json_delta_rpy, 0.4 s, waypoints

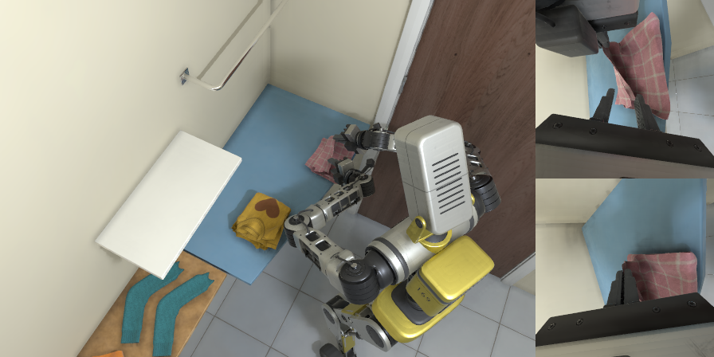R 569 -175 74, 74 18 -64, -58 -32 -75, 2. L 490 -92 58, 82 -9 -57, -57 3 -82, 36. Base. Camera -137 633 1554, 42 -29 -86, -57 -82 0

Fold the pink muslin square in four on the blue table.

{"right": {"position": {"x": -0.8, "y": 0.3, "z": 0.2}, "rotation": {"roll": -0.1, "pitch": -0.5, "yaw": -0.1}, "grip": 0.00}, "left": {"position": {"x": 16.4, "y": -11.4, "z": -15.0}, "rotation": {"roll": -5.2, "pitch": -1.9, "yaw": 3.5}}}
